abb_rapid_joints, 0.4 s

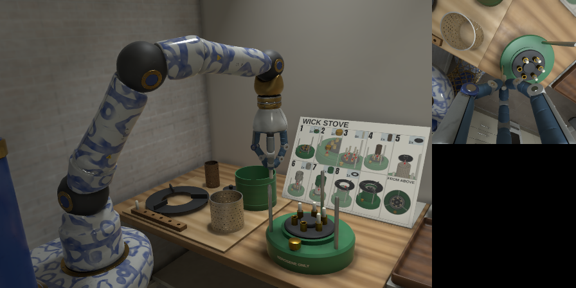R joints -89 -33 -114 88 -29 80 75, 380 -337 239, 0 1 -100, -15 -99 -1, 4, tips 0 -11 145, 9 5 146, -8 4 146. Torso joints 533. Base. Camera -467 -661 559, 84 48 -27, 48 -88 -7
MoveAbsJ [-88.7,-32.6,-114.1,87.5,-29.3,79.5,75.4], vmax, fine, tool0;
g_MoveTo 4.3;
Set_thumb [0.0,-11.2,145.4];
Set_index [9.2,5.4,145.7];
Set_middle [-7.5,4.0,146.0];
Set_torso [533.4];
Set_base [0.0,0.0,0.0];

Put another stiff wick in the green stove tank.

MoveAbsJ [-92.7,-40.0,-120.5,81.5,-34.7,78.0,79.4], vmax, fine, tool0;
g_MoveTo 0.0;
Set_thumb [0.0,-0.8,139.6];
Set_index [-5.7,-2.8,136.7];
Set_middle [7.7,-4.2,136.5];
Set_base [0.1,-0.1,0.0];
